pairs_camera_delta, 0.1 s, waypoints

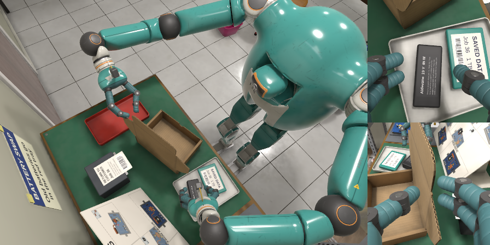R -173 -37 747, 46 88 14, -77 47 -43, 20, tips 0 -19 146, 12 18 147, -12 18 147. L 44 236 800, -13 -14 98, 98 -19 10, 56, tips 0 37 145, 12 -36 146, -12 -36 146. Base. Camera 911, 6 -43 -90

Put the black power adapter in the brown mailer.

R: position x=-1 y=+0 z=+0 rotation rx=-0.2 ry=+0.3 rz=+0.2 grip=+1 thumb thumb_x=+0 thumb_y=+0 thumb_z=+0 index index_x=+0 index_y=+0 index_z=+0 middle middle_x=+0 middle_y=+0 middle_z=+0 | L: position x=+3 y=+15 z=+32 rotation rx=-0.4 ry=-0.2 rz=+0.2 grip=+1 thumb thumb_x=+0 thumb_y=+0 thumb_z=+0 index index_x=+0 index_y=+0 index_z=+0 middle middle_x=+0 middle_y=+0 middle_z=+0
